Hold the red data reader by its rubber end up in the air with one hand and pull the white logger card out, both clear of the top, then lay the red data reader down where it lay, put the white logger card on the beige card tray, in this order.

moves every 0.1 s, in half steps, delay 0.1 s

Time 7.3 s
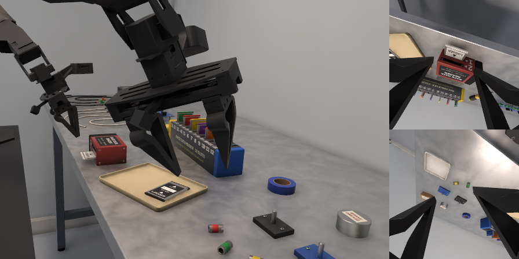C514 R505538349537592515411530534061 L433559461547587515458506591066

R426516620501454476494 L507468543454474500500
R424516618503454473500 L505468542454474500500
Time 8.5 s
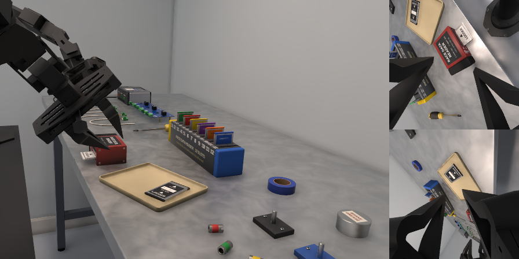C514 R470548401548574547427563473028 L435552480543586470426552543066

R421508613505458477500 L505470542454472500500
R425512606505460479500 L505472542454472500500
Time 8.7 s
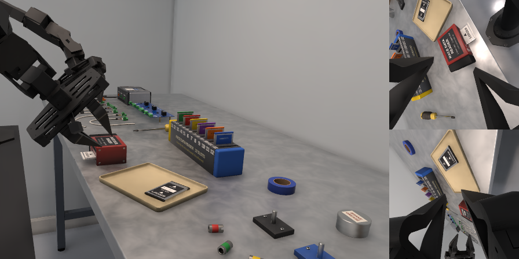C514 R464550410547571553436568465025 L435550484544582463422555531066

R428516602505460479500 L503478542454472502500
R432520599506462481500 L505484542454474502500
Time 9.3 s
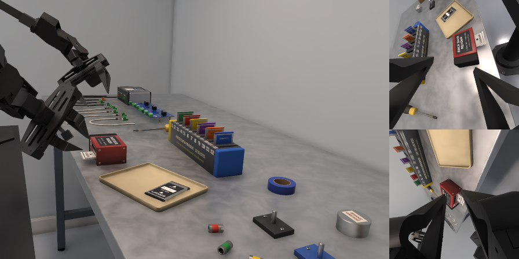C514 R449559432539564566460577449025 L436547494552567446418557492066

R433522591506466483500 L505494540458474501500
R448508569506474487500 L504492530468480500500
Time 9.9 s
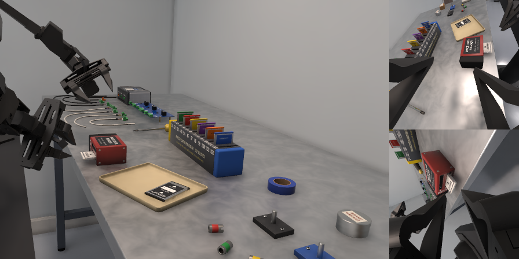C514 R438568446532560573479580444025 L436547501559554440420550466066

hold
hold
hold
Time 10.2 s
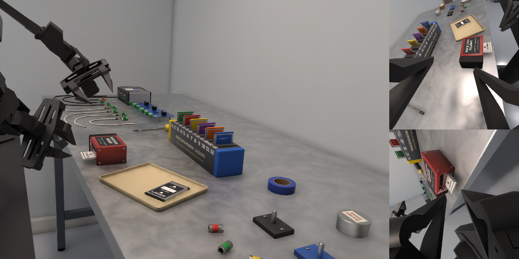C514 R438568446532560573479580444025 L436547501559554439420549466066

hold
R499486526506498501500
R507496539506500501500
R514506551
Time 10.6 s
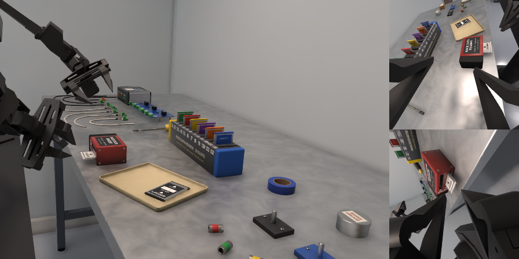C514 R438568447532560574480580444025 L436547501559554439420549466066

R523508556506502503500
R525504555
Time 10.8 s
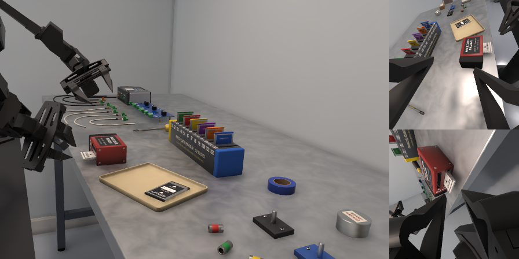C514 R438570449531560574480580444025 L436547501559554439420549466066

R523496554506502503500
R520488550
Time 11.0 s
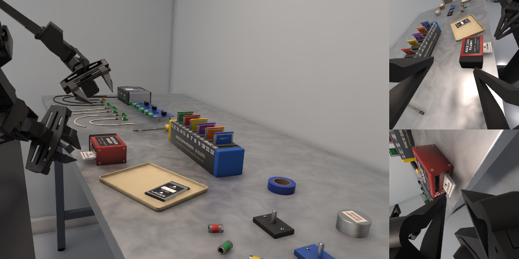C514 R440573453531560574479580444025 L436547501559554439420549466066

R520482548
R520476544506502503500
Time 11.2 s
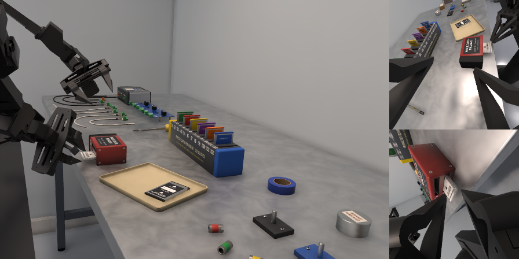C514 R441574456531560574479580444025 L436547501559554439420549466066

R517470540507502505500
R521450536511504511500
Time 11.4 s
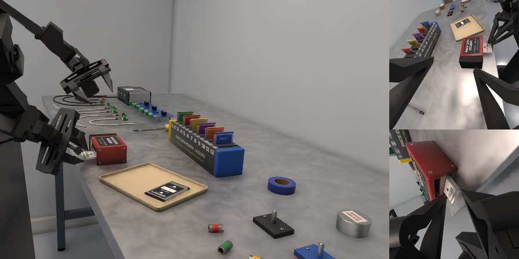C514 R442575459531560573479580444026 L436547501559554439420549466066

R522430532514506516497
R525416525517508526500
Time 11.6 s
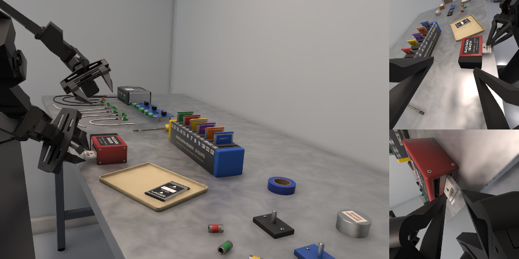C514 R442575461530561573477579444026 L436547501559554439420549466066

R527404521518510532500
R531386522521514540500
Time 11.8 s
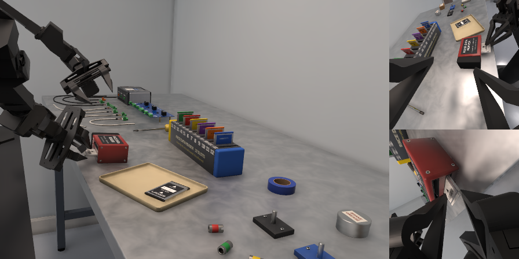C514 R443575461528562573472578445023 L436547501559554439420549466066

R535372524523516541497 L502494500
R543370525522520544500 L505504495500500498500
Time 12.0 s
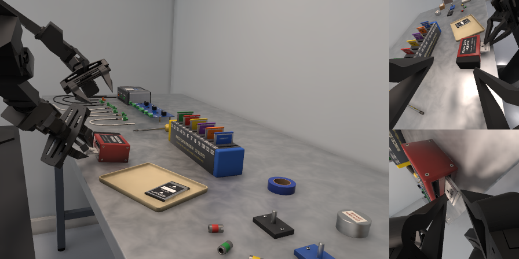C514 R444573462524563573463576446023 L436547501559554439420549466066

R550374526520522544500 L507514489500502498500
R554384526518524544500 L508524485
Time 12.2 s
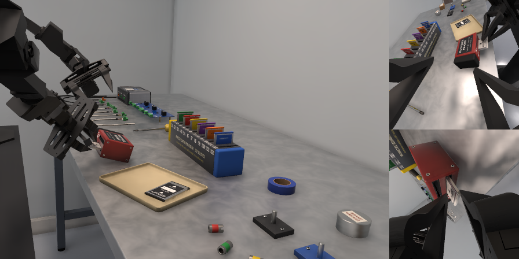C514 R446568462521564574452572450020 L436547501559553439420549466066

R556398525513526543497 L507528479500504500500
R554412528511524541500 L508528481
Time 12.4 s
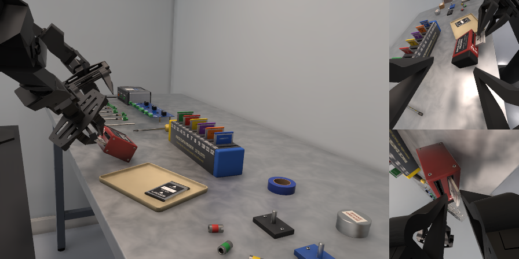C514 R449565464518566573441567454020 L437549500559554439420550466066

R552426528507522537500 L508526481500504500500
R546446527504518536500 L508526481
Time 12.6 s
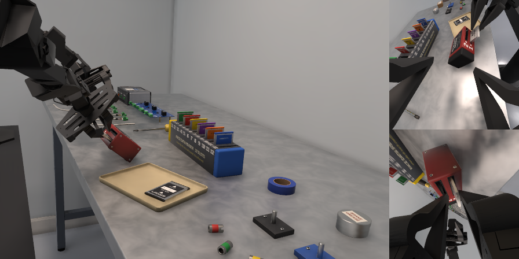C514 R453561465515567572431560459017 L437552499558554439419549467066

R537466524500514530500 L506524483
R525472519501508522500 L504516485
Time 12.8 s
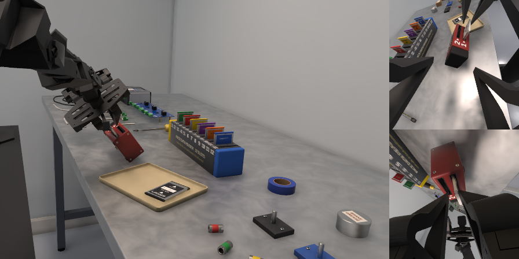C514 R457558467513569572424553463017 L438554498557554438419549468066

R514470514503504512500 L503508492500502498500
hold
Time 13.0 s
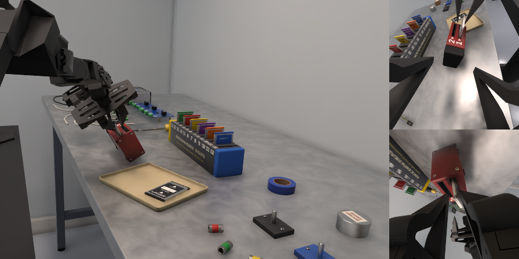C514 R459558468510571570419546464017 L438556497557554438419549468066

R501468508506500501482
hold
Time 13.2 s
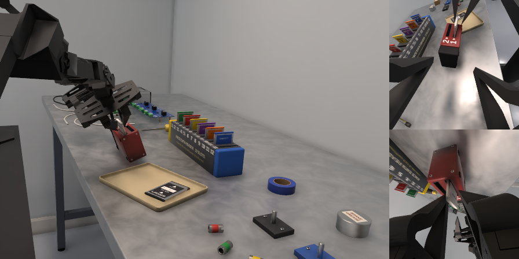C514 R460558468509571569418545465017 L438557496557554438419549469066

hold
R503468508508500499500
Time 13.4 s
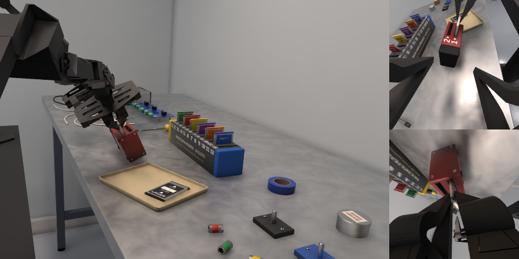C514 R459558468509572569417544465004 L438557496557554438419549469066

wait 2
L522498499502500500500
L542502501
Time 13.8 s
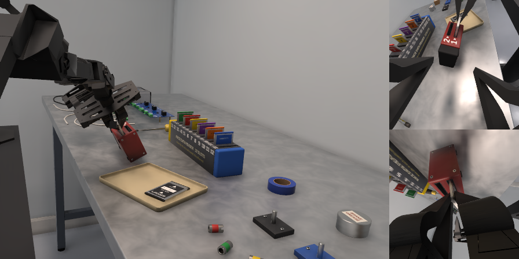C514 R459558468509572569417544465004 L438557496557554438419549469066

L557508501502502502500
L560510499
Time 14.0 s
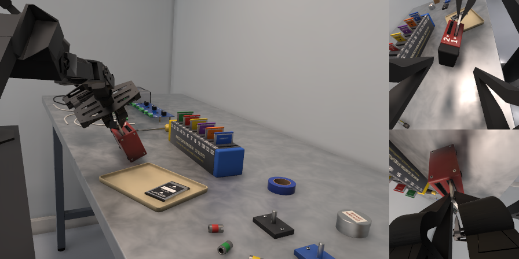C514 R459558468509572569417544465004 L440559496556555438418548469066

L555516491500502500500
L552518483
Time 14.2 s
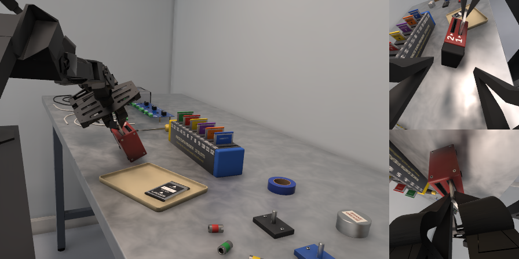C514 R459558468509572569417544465004 L444560496555556438417547469066

L549518476502500498500
L547518470
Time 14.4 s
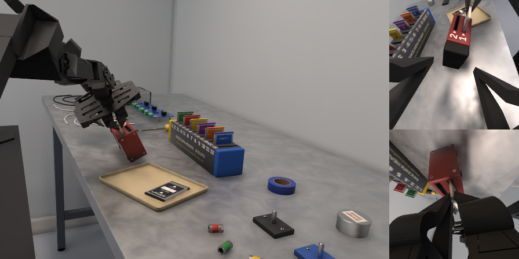C514 R459558468509572569417544465004 L447563495554557438417546469066

L546518466
L546520464
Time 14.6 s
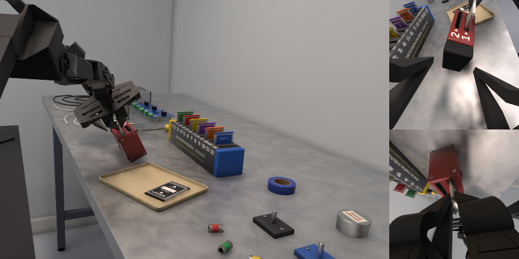C514 R459558468509572569417544465004 L450565493554557438416545469066

L546520462
L544518462
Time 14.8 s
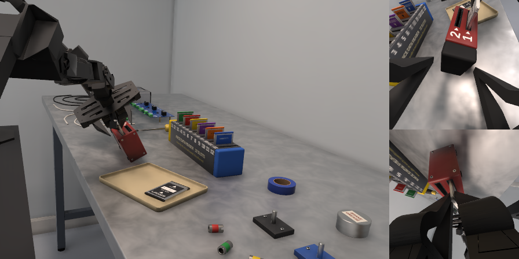C514 R459558468509572569417544465004 L452568490554557438416545470066

L535508471500500496500
hold
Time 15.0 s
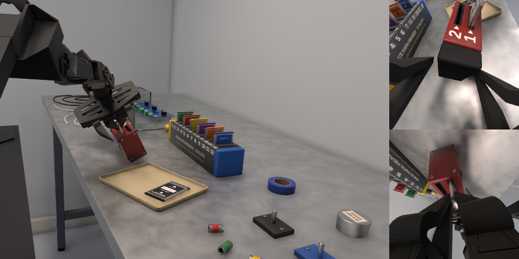C514 R459558468509572569417544465004 L455571487554558438416545470066

hold
L514486500499500494460
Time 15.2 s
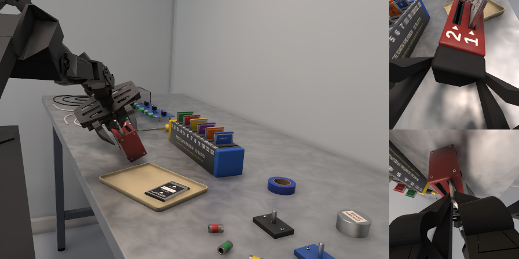C514 R459558468509572569417544465004 L456572485553558438416545470066

L512486501499500494460
L512486501501500494460
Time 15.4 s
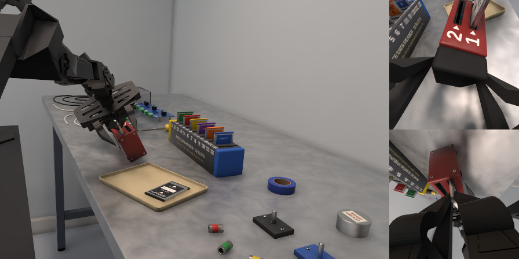C514 R459558468509572569417544465004 L457572485553558438416545469052

L512486501501500494490
L512486501500500496490
L512486501500500496490
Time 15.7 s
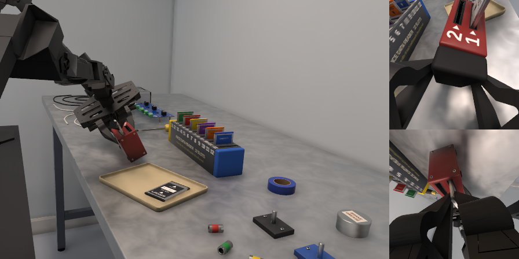C514 R459558468509572569418544465004 L457572485553557438416545470048

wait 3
R503466508
hold
hold
R503468510508500499510
R503470512508500499511
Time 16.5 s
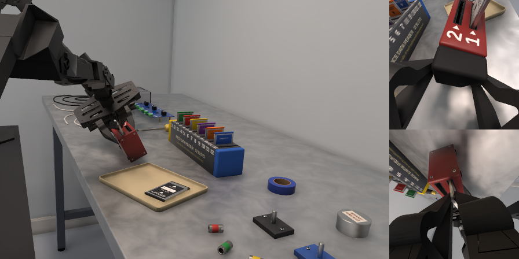C514 R459558468509572569418544465004 L457572485553557438416545470048

R500472516
R498472520
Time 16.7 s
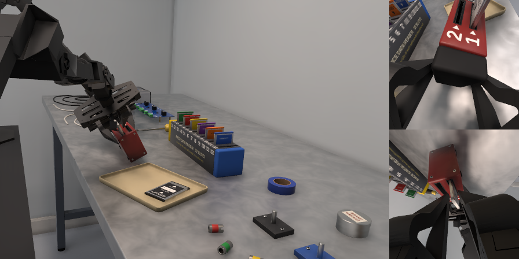C514 R459559468509572569418544465015 L457572485553557438416545470048

R495474525
R491476527508498499485
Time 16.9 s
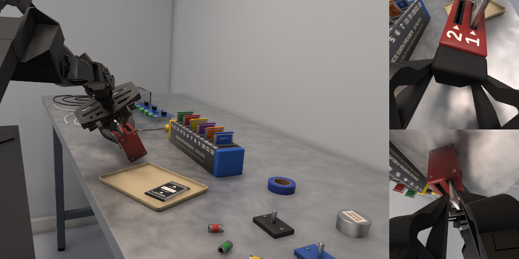C514 R459559469509571569418544465015 L457572485553557438416545470048

hold
hold
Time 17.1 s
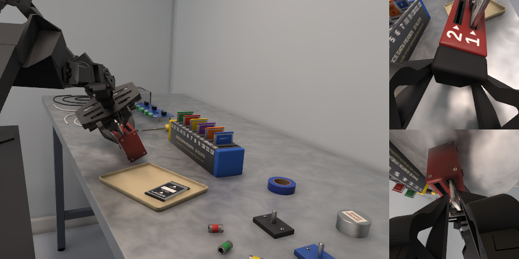C514 R460560470509571570418545465007 L457572485553557438416545470048

R492470513
L509486495
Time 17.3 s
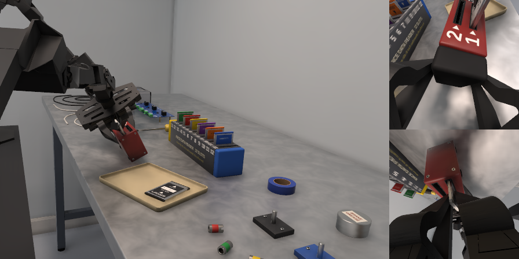C514 R459560471509571569418545465004 L457572486554557438416545469048

hold
hold
R493440507512494499500 L509454491495502491500
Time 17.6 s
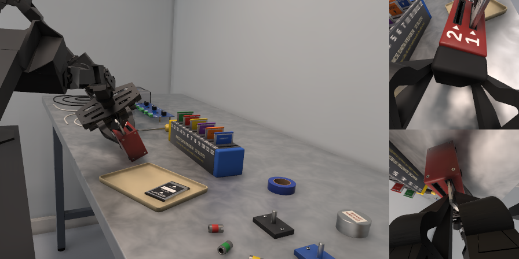C514 R459560471509571569418545465004 L457572486554557438416545469048

R493408505518490498500 L511422489490504483500
R490382501528480495500 L512396486485504474500
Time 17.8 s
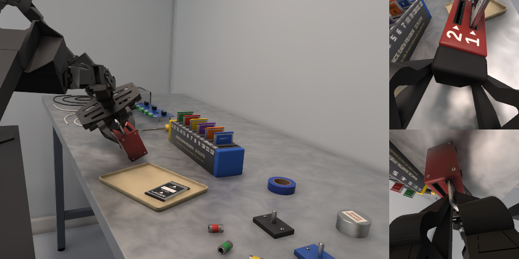C514 R459560471508571570418545464004 L457572486554557438416545469048

R490360497537474493500 L516374484481504464500
R485362494543468493500 L516378480479504460500
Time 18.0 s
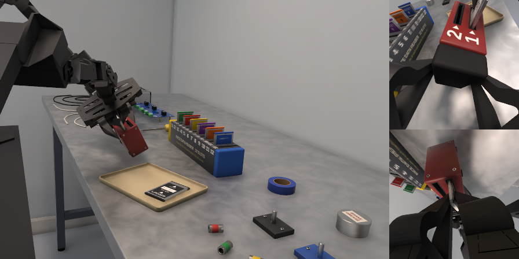C514 R460555471506568573421548462004 L457567486556553436418548469049

R479374493544466495500 L512390480479504460500
R477392493538470495500 L510408481479504464500
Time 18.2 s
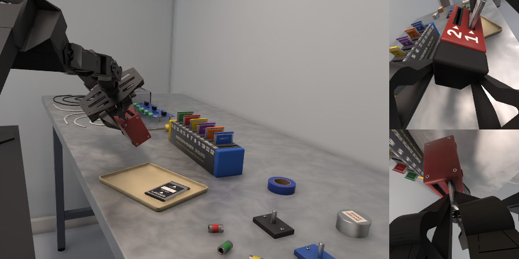C514 R460548470501561579426553459004 L458561485559545433422554467049

R479408495532474498500 L508420485482502468500
R479418495528478499500 L508430487484502472500
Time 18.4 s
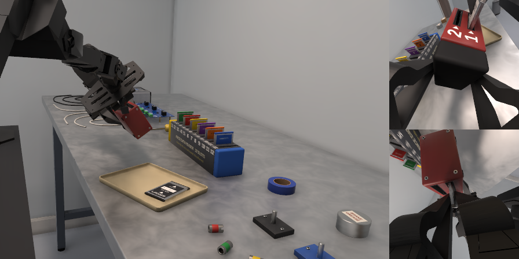C514 R460544470495555583430558458004 L458556484561537430426558466049

R479426495526480499500 L506436487487500473500
R479430495524480499500 L506440487487502475500
